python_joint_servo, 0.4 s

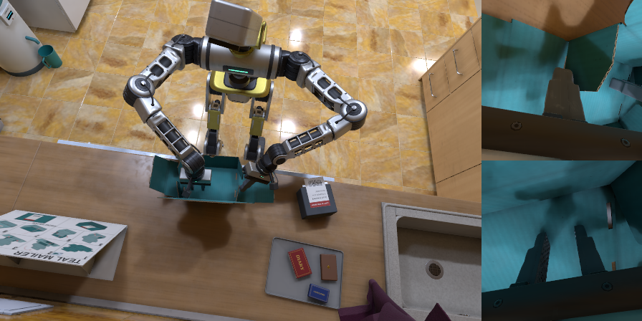R joints 110 18 -121 80 -71 66 50, 528 -91 16, 11 1 -99, 9 -100 0, 30. L joints 105 45 -116 109 -102 34 85, 510 85 35, 45 -48 -75, 7 -82 57, 0. Torso joints 371. Base. Camera 836 63 1120, -37 0 -93, -14 99 5
right.servo_j([1.912, 0.321, -2.112, 1.400, -1.246, 1.153, 0.864])
right.gripper.move(0.030)
left.servo_j([1.839, 0.777, -2.020, 1.910, -1.775, 0.586, 1.490])
left.gripper.move(0.000)
torso.move(0.371)
base.move(0.000, 0.000, 0.000)

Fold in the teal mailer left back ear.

right.servo_j([1.904, 0.320, -2.115, 1.398, -1.247, 1.150, 0.862])
left.servo_j([1.866, 0.500, -2.026, 1.776, -1.787, 0.737, 1.615])
